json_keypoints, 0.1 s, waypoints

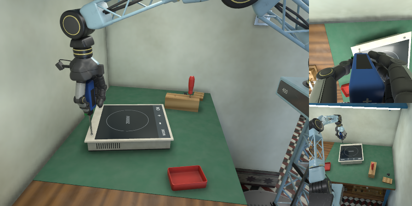R 922 40 209, -2 -5 -100, -18 -98 5, 36, tips 0 -29 175, 30 29 177, 0 30 177, -30 16 175. Base. Camera 685 741 557, 0 -90 -43, -100 -2 4
{"arm": {"points": [924.5, 46.3, 329.1, 927.2, 67.7, 207.8, 917.0, 13.0, 210.7], "thumb": [0.0, -28.6, 175.4], "index": [30.3, 29.0, 177.0], "middle": [0.0, 30.4, 177.4], "ring": [-30.3, 15.5, 174.5]}, "base": [0.0, 0.0, 0.000]}

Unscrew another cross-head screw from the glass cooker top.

{"arm": {"points": [924.4, 46.4, 320.8, 925.0, 59.5, 199.8, 917.6, 19.2, 202.3], "thumb": [0.0, -7.9, 168.5], "index": [30.3, 13.2, 172.7], "middle": [0.0, 11.8, 172.8], "ring": [-30.3, 15.4, 174.6]}, "base": [-0.1, 0.0, 0.000]}
